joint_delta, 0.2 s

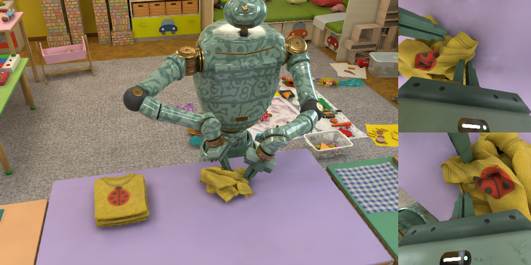R joints 94 54 -110 127 71 -59 49, 442 -153 761, 24 32 -91, 78 -63 -1, 2. L joints 70 1 -65 70 99 -98 -110, 511 -96 765, -15 -40 -90, 28 86 -43, 7. Torso joints 216. Base. Camera 1509 -517 1683, -81 19 -55, 23 97 -1

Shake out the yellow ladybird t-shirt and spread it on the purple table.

R499500500499500501499498 L500500500499500500499493
